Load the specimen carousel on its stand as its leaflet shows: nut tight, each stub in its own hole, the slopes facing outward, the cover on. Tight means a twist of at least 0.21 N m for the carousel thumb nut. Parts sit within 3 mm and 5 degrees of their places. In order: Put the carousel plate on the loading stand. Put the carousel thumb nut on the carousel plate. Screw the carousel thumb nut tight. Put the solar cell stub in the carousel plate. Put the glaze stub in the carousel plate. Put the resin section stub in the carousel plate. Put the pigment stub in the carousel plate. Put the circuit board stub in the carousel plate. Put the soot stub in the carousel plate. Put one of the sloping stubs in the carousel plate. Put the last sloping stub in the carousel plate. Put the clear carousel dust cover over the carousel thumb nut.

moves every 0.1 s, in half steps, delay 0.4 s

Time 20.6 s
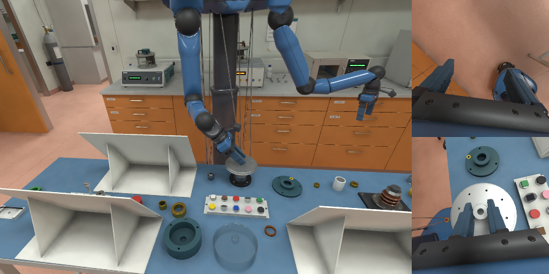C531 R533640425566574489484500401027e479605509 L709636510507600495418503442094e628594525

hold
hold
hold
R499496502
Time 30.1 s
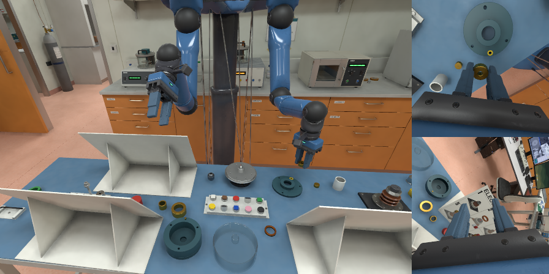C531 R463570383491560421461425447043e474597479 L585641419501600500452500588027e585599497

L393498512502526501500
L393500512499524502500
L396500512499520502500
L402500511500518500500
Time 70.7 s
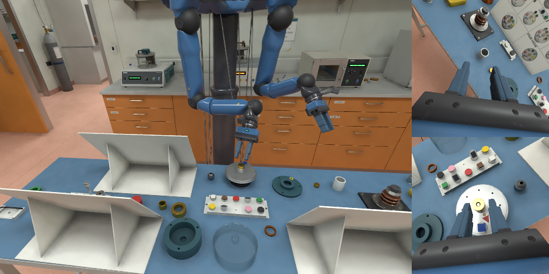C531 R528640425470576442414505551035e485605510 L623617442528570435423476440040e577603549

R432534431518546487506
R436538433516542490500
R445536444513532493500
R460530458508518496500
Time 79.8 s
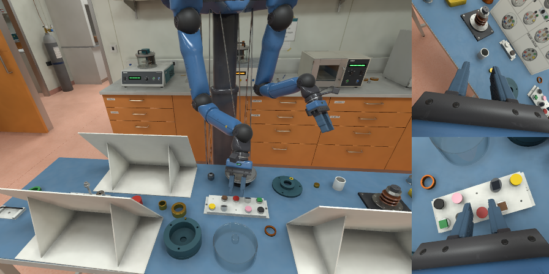C531 R522655391486583446403500525030e491601492 L623617442529570435423476440040e577603549

hold
hold
R499500502500500500469
hold
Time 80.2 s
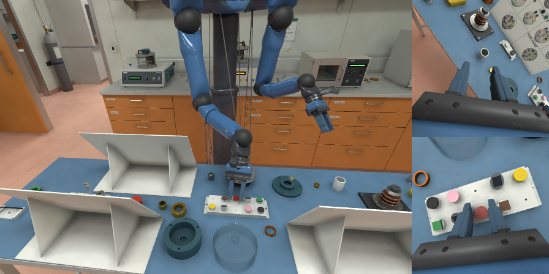C531 R522660391486583446403500525030e492601492 L623617442529570435423476440040e577603549

hold
hold
hold
hold
hold
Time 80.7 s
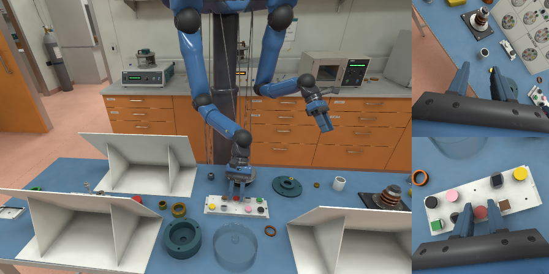C531 R522660391486583446403500525024e491601492 L623617442529570435423476440040e577603549

hold
R500484500
R503468502
R514454521500494500500
R525444543500488500500
R536442564500480500500
R546446577500474500500
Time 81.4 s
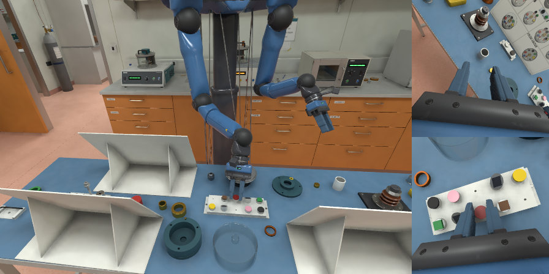C531 R523656391487583446403500525023e491601492 L623617442529570435423476440040e577603549

R549456583500472500500
R552466585500470500500
R552486585500472500500
R549506580502476501500
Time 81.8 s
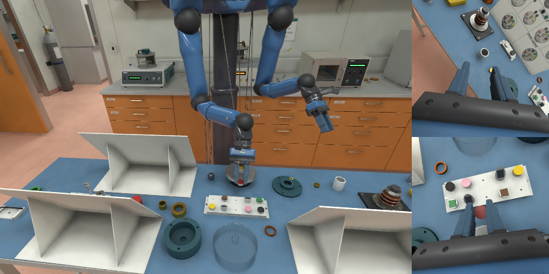C531 R530644404495583444401500510023e488604502 L623617442529570435423476440040e577603549

R533524555503484500500
R517538527501490498500
R507536511
R503526502
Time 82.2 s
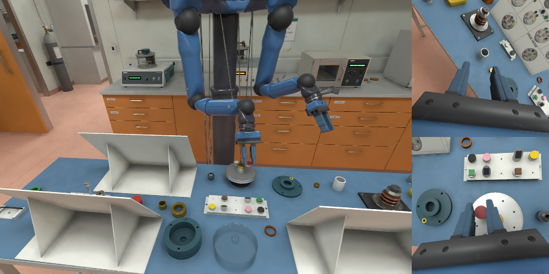C531 R540640420504583444400500492023e484605510 L623617442529570435423476440040e577603549

R500514500
hold
hold
hold
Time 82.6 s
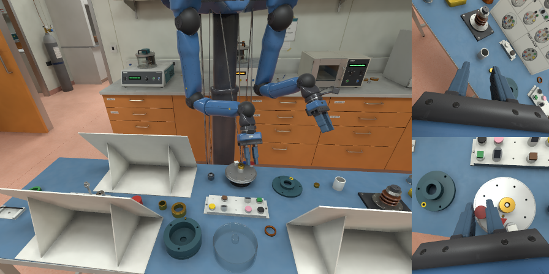C531 R544647426508583445401500486023e481605513 L623617442529570435423476440040e577603549

R500506500
R500514500
R499516502
R499518502
hold
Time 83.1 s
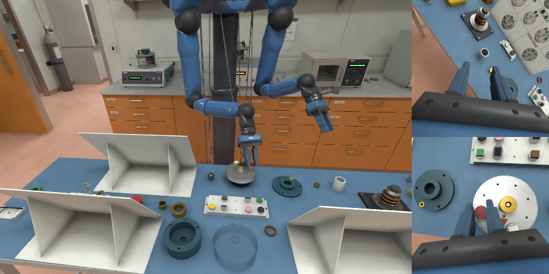C531 R544648426508583445401500486023e481605513 L623617442529570435423476440040e577603549

hold
R500504500
hold
R500504500500500500514
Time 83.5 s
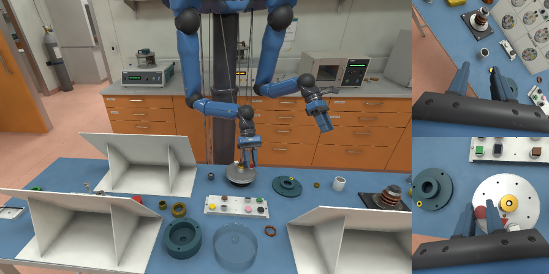C531 R543651426508583444401500486023e480605514 L623617442529570435423476440040e577603549

R500504500502500501509
hold
hold
hold
hold
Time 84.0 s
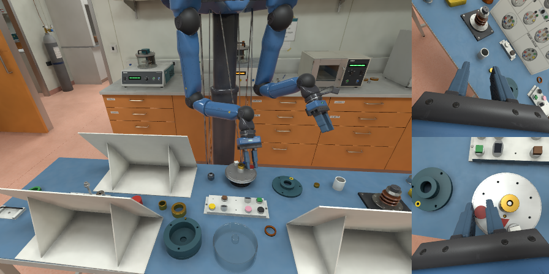C531 R543651426508583445401500486023e481605513 L623617442529570435423476440040e577603549

R500498500
R500484500
R498466499
R490448490498502499500
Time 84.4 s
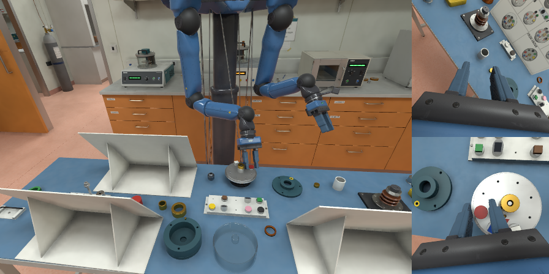C531 R543651426508583445401500486032e481605513 L623617442529570435423476440040e577603549

R477438477496504499503
R457450455492508501500
R436472436489512501500
R428492427489512501500
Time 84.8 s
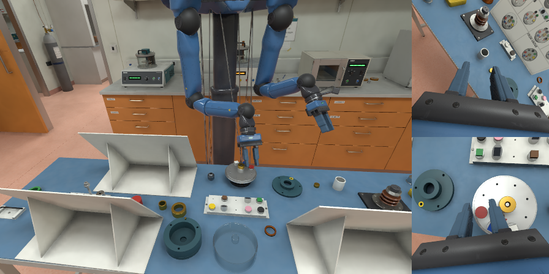C531 R542644425508583445401500486032e481605513 L623617442529570435423476440040e577603549

R428508427489514501496
R428520427487514500500
R428526430486514499500
R430530431486514502506
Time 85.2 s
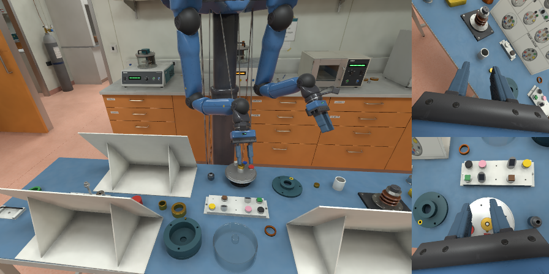C531 R530637413503579439400499493035e481605512 L623617442528570435423476440040e577603549

R431534432486512502500
R436538436487510500500
R441538443490510500500
R454534455493506499500
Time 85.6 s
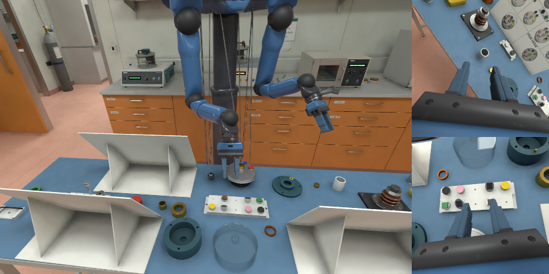C531 R514643397496573431400499504031e481605509 L623617442528570435423476440040e577603549

R470528471
R486516486498502499500
hold
hold
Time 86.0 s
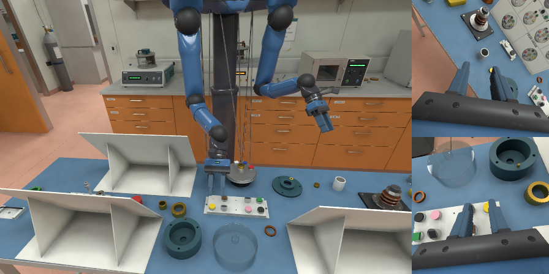C531 R501651384492567427401500511031e482604503 L623617442529570435423476440040e577603549

hold
hold
R500512500
R500524500
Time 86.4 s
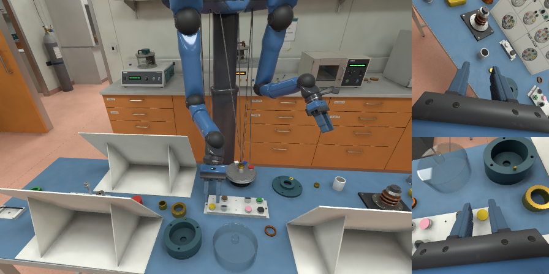C531 R499653382492567426401501512031e482604502 L623617442529570435423476440040e577603549

R500528500500500503500
R500524500
R500514500
hold
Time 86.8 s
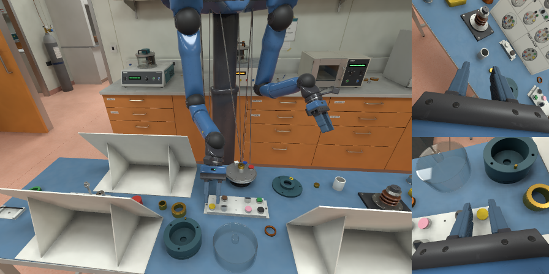C531 R499656382492567426401500512031e482604501 L623617442529570435423476440040e577603549

hold
R500498500500500500469
hold
hold
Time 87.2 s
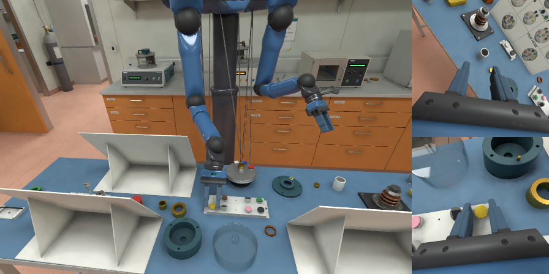C531 R499659382491567426401499512031e483604501 L623617442529570435423476440040e577603549

R500500500
hold
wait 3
R500486500
R502468504
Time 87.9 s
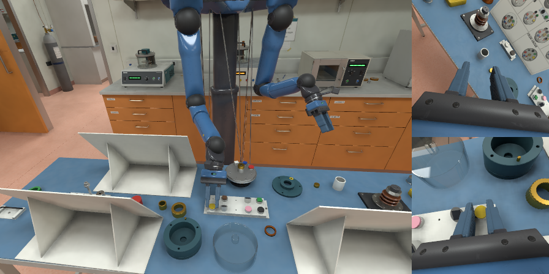C531 R499659382491567426401499512023e483604500 L623617442529570435423476440040e577603549

R509450517500496500500
R520440536500492500500
R533444557500486500500
R543458578500482500500
R550472588500480500500
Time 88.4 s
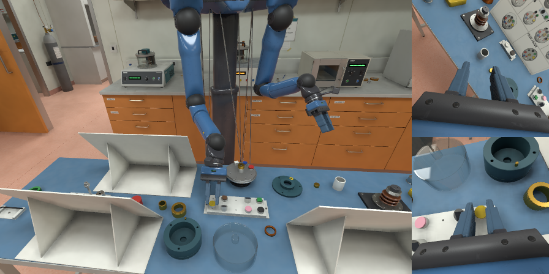C531 R500653384492567426401499510023e482604503 L623617442529570435423476440040e577603549

R551484590500480500500
R550494588500482500500
R547502586500484500500
R536512567500488500500
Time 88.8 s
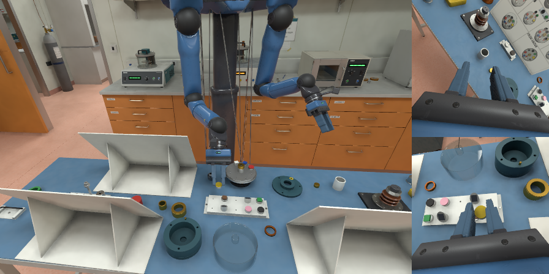C531 R508643397499567426400499500023e479605513 L623617442529570435423476440040e577603549

R525520543
R512524520
R503522505500498500500
R500514500
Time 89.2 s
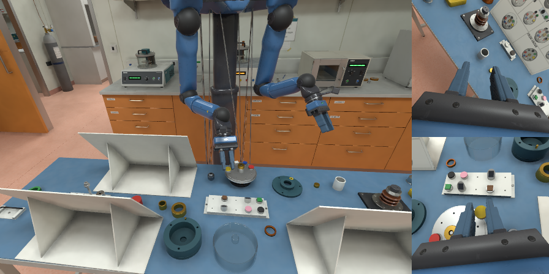C531 R519643417509567426401499487023e470604528 L623617442529570435423476440040e577603549

R500504500
hold
hold
R500506500
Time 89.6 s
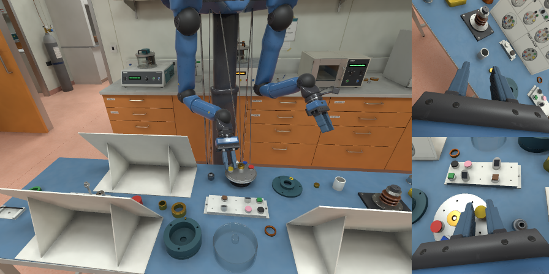C531 R520647420510567426401499485023e469604529 L623617442529570435423476440040e577603549

R500512500
R500516500
R500514500
R500508500
hold
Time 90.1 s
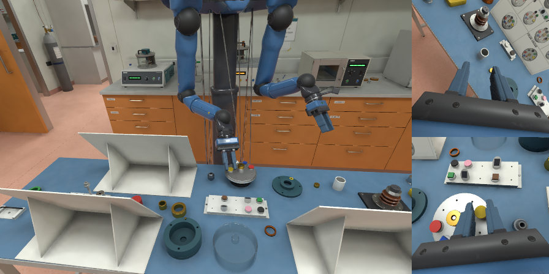C531 R520648420510567426401499485023e469604529 L623617442529570435423476440040e577603549

hold
hold
R500504500501500498515
R500504500501500498509
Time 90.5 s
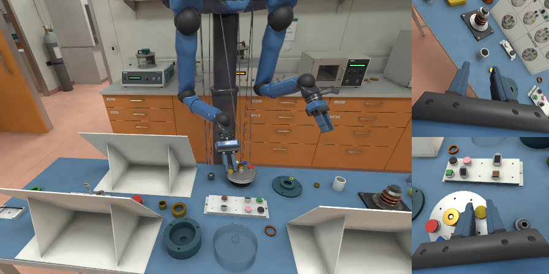C531 R520650420510567426401499485023e469604529 L623617442529570435423476440040e577603549

hold
hold
hold
hold
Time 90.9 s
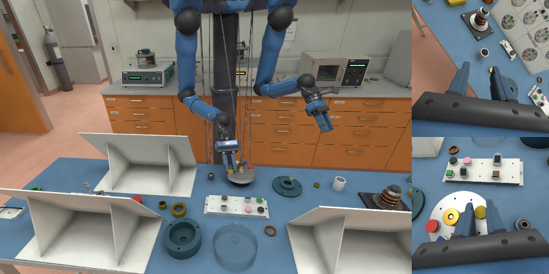C531 R520650420511567426401500485023e469604529 L623617442529570435423476440040e577603549

R500490500
R500474500
R507462491502500501500
R521456473506498502503
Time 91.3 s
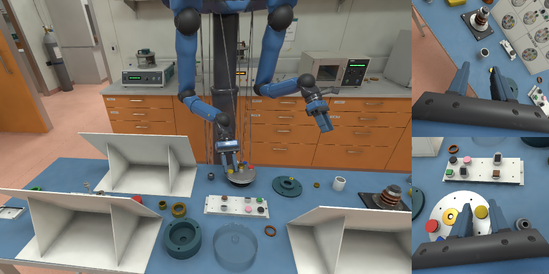C531 R520650420511567426401500485032e469604529 L623617442529570435423476440040e577603549

R537468453510494503500 L500500500
R551494433515492504500
R558514424517492504500
R560524425519490502503
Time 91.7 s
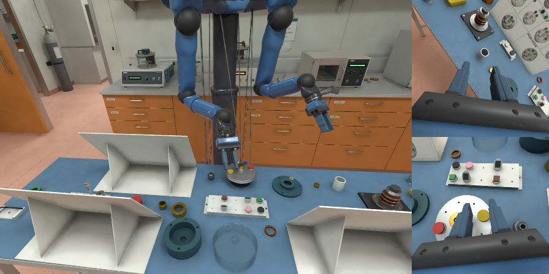C531 R522643417511568428401499485032e471604526 L623617442529570435423476440040e577603549

R556530430517490501496
R552532434516492502500
R544532445512494502500
R531528461507496501506
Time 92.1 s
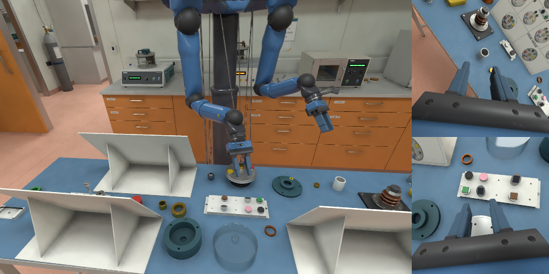C531 R535645402513577438402499478035e484604506 L623617442529570435423476440040e577603549

R517520478
R506508492
hold
hold
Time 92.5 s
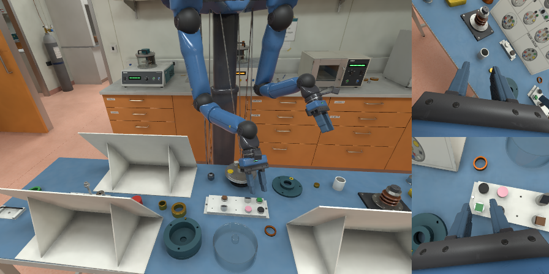C531 R545652389515583446404500473031e494600489 L623617442529570435423476440040e577603549

hold
hold
R500512500
R500526500
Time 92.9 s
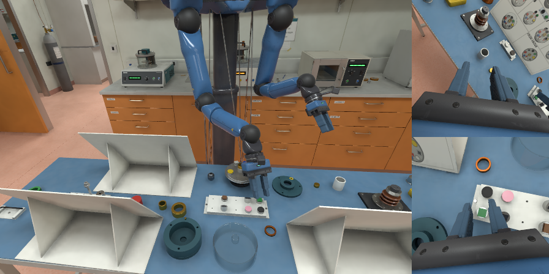C531 R545653388515583446404500473031e495599488 L623617442529570435423476440040e577603549

R500528500
R500524500
R500514503
hold
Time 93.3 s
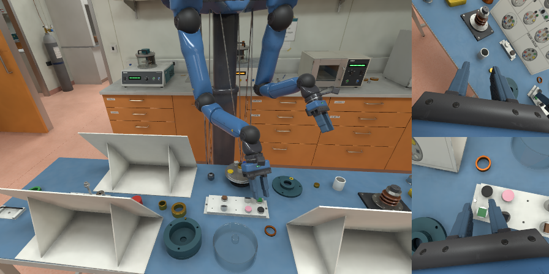C531 R545656388515583446404500473031e495599488 L623617442529570435423476440040e577603549

R500500500
R500500500500500500469
hold
hold
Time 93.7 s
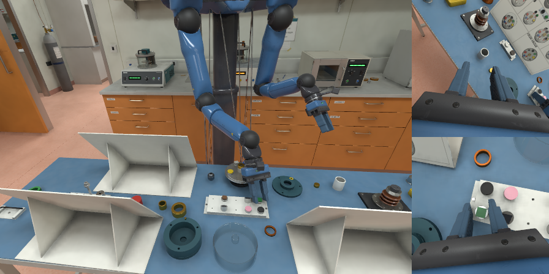C531 R545660388515583446404500473031e495599488 L623617442529570435423476440040e577603549

hold
hold
hold
R500484500
R499468502
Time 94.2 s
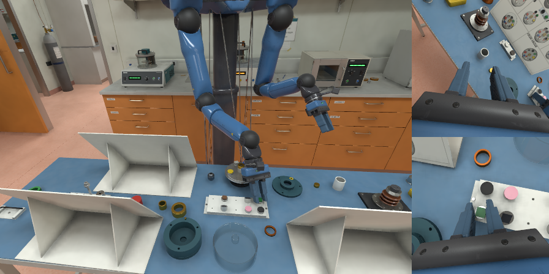C531 R545660388515583446404500473023e495599488 L623617442529570435423476440040e577603549

R490448513500508500500
R476436527500518500500
R457442550500528500500
R442456569500536500500
R435474578502536501500
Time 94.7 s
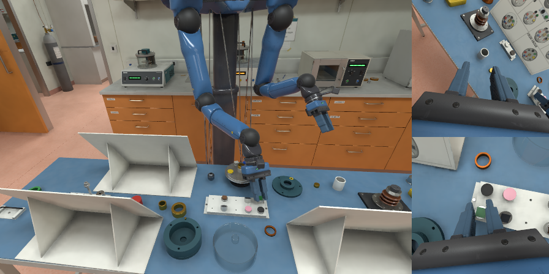C531 R545655389515583446403500474023e494600489 L623617442529570435423476440040e577603549

R436492577502534501500
R451508558499524502500
R470520538499514502500
R485524519
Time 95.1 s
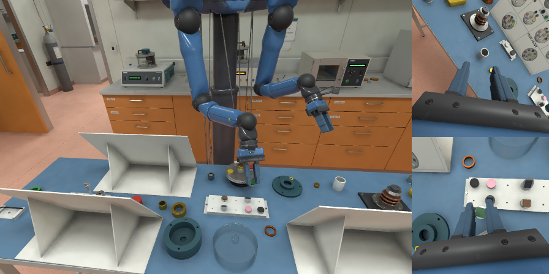C531 R535643401503583444400501496023e488604502 L623617442528570435423476440040e577603549

R495522506502502501500
R499512502
hold
R500500500
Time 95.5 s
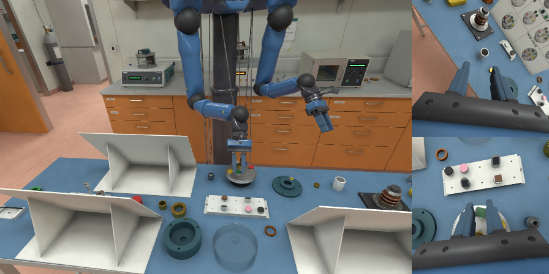C531 R526645412494583444401500511023e482605510 L623617442529570435423476440040e577603549

hold
R500500500
R500506500
R500514500
R500516500
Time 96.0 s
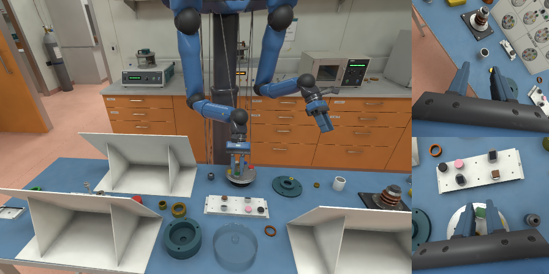C531 R526648412493583444401500512023e483605510 L623617442529570435423476440040e577603549

R500516500
R500518500501502498500
hold
hold
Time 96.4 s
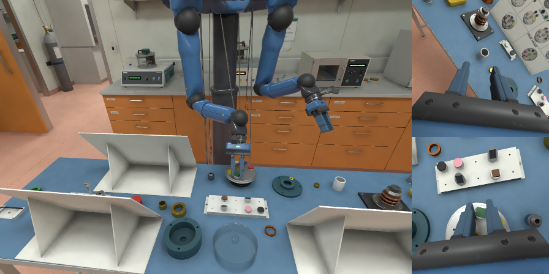C531 R525649412493583444401500512023e483605510 L623617442529570435423476440040e577603549

hold
R500504500500500500515
R500504500500500500509
hold
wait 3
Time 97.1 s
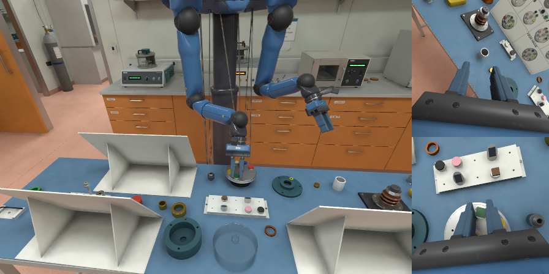C531 R525651412493582444401500513023e482605510 L623617442529570435423476440040e577603549

R500492500
R500476500
R507468485498498499500
R519472464496496499500
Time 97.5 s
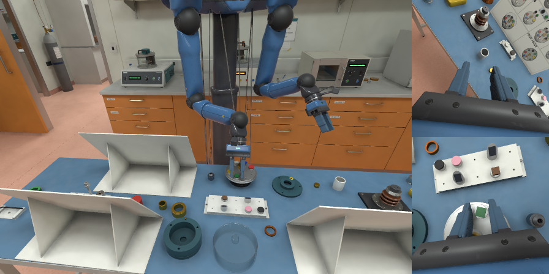C531 R525651413493583444401500513032e482605510 L623617442529570435423476440040e577603549

R529486441492494501500
R537500425486492502500
R542510418482490501500
R542514418482490501500
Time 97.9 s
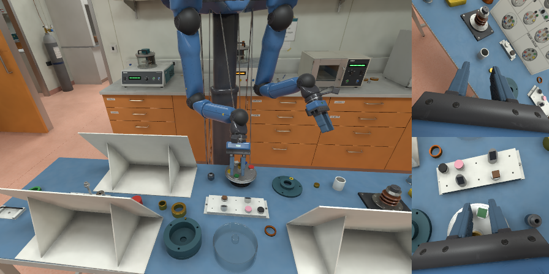C531 R526647411494582444401500512032e483605509 L623617442529570435423476440040e577603549

R540518422482490501500
R537520428482490501500
R531520443487492500500
R521520461493496499500
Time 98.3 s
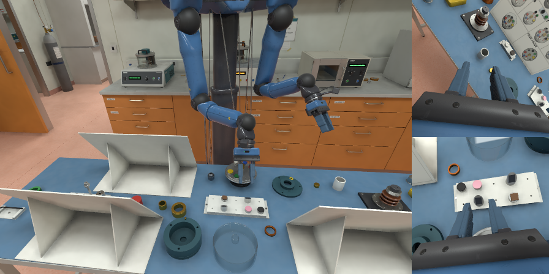C531 R535647394497575434400501505032e492602496 L623617442529570435423476440040e577603549

R513514477496498499500
R505506491497498500500
hold
hold
